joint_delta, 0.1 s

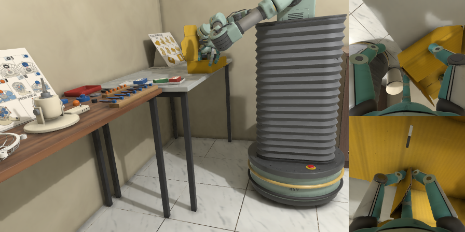R joints 75 29 -89 76 108 -100 11, 566 -192 775, -1 -4 -100, 38 93 -5, 0, tips 0 -10 145, 6 2 144, -4 3 144. L joints 57 18 -64 110 97 -136 -60, 492 44 834, 30 -2 -95, 95 -9 30, 102, tips 0 59 147, 51 -29 147, -50 -31 146. Torso joints 325. Base. Camera 65 1673 1029, 37 -88 -30, -93 -36 -10

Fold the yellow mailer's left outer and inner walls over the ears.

R483492500483500511487538t500528481i468482469m531482469 L505486494488499501505499t500499501i500500500m500501500 B500500500
